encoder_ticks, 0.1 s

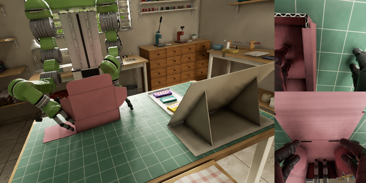R joints 5 5 31 73 156 149 -62, 497 -93 35, -10 57 -82, -99 -17 0, 79, tips 18 -48 147, 18 47 146, -18 53 146, -18 -53 146. L joints -10 -18 58 70 125 141 54, 459 134 16, 1 1 -100, -17 99 1, 126, tips 19 74 147, 18 -72 147, -18 -72 147, -18 74 147. Torso joints 737. Base. Camera 1206 89 453, -89 19 -41, 25 96 -9
2099,2105,2396,2875,3827,3739,1347,79,18,-48,147,18,47,146,-18,53,146,-18,-53,146,1939,1845,2703,2845,3466,3655,2665,126,19,74,147,18,-72,147,-18,-72,147,-18,74,147,737,0,0,2048

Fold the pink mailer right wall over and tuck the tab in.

2082,2106,2388,2884,3841,3722,1378,80,18,-48,147,18,48,146,-18,56,146,-18,-55,146,1913,1854,2686,2826,3431,3640,2692,115,19,74,147,18,-69,148,-18,-66,149,-18,74,147,736,0,0,2048
